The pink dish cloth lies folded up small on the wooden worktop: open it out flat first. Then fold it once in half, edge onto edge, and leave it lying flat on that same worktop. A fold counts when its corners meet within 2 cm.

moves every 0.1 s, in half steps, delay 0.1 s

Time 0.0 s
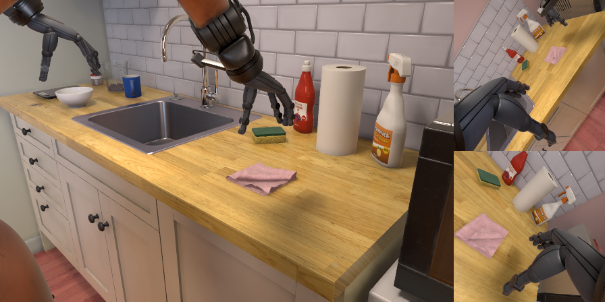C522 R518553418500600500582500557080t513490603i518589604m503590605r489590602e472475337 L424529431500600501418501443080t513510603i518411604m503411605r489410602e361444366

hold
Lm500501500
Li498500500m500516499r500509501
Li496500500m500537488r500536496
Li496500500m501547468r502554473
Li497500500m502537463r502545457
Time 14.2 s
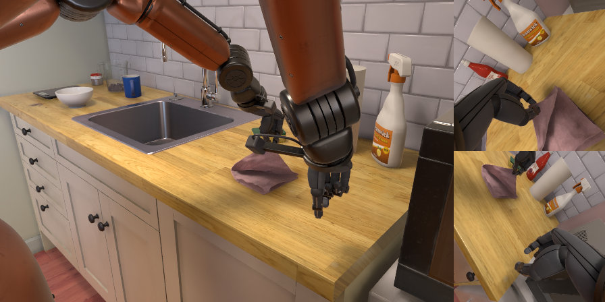C522 R538573375500600501551499586011t513522604i512556605m505537563r492534555e497473307 L527573445501600501429502430000t513467602i514454603m506463555r491465548e446492399

L530412470505500494500
L530412470507500495500
L530412473507500495500
L530414473504500496500
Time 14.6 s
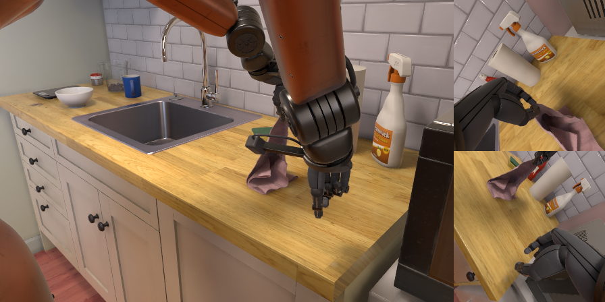C522 R538573375500600501551499586011t513522604i512556605m505537563r492534555e497473307 L533554439505600506429508430000t513467602i514454603m506463555r491465548e446482392

L529416472504500496500t500499500
L519428474504500496500
L506448479503500497500
L478492488500500500500
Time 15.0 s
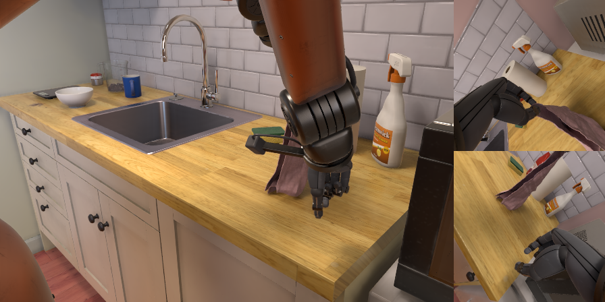C522 R538573375500600501551499586011t513522604i512556605m505537563r492534555e497473307 L538537433509599509429512430000t513467603i514454603m506463555r491465548e445477387

L452534499497500503500
L436556504496500504500
L431562507496500504500
L427560506494500503500e476480505
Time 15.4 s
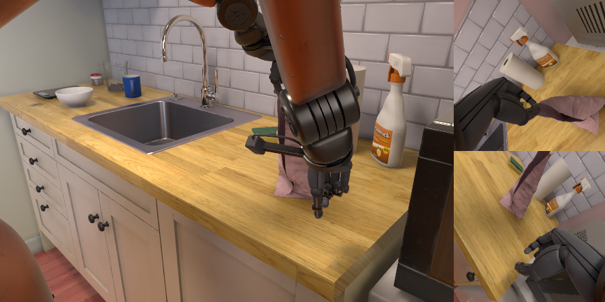C522 R538573375500600501551499586011t513522604i512556605m505537563r492534555e497473307 L528545433507600507429510430000t513467603i514454603m506463555r491465548e441471386

L424558506e480482501
L421556506497500503500e488484492
L421554503496500504500e498488485
L422554505496500504500
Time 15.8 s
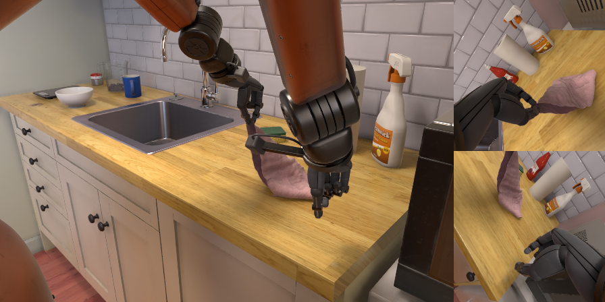C522 R538573375500600501551499586011t513522604i512556605m505537563r492534555e497473306 L512557435505600504429506430000t513467603i514454603m506463555r491465548e437467386

L422556505496500504500
L424556506496500504500
L425552507
L438540505499498501500
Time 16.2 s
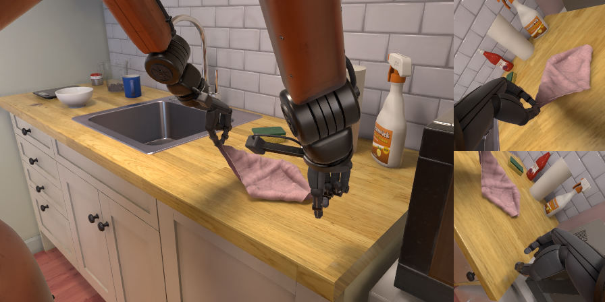C522 R538573375500600501551499586011t513522604i512556605m505537563r492534555e497473306 L495570436502600502428502430000t513467603i514454603m506463555r491465548e440467380

L458528502499498501500
L477514501499500501500
hold
L500500500
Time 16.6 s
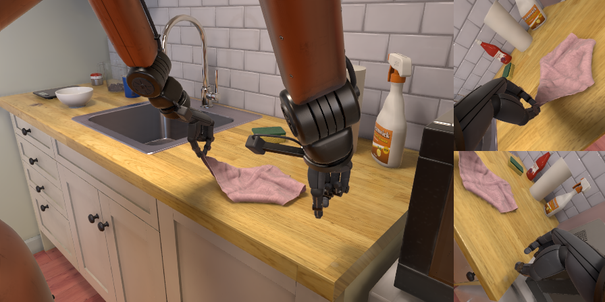C522 R538573375500600501551499586011t513522604i512556605m505537563r492534555e497473306 L487575437501600501429501430000t513467603i514454603m506463555r491465548e444470378

hold
R499500501
R495504512500498500500
R490508529500494500500
R481512550500492500500
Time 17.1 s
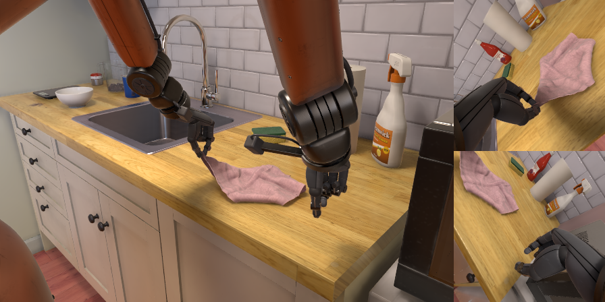C522 R537574376500600501550499587011t513522604i512556605m505537563r492534555e497474307 L487575437501600501429501430000t513467603i514454603m506463555r491465548e444470378

R475518569500490500500
R471520579499488499500
R469522581500486500500
R469520581500486500500
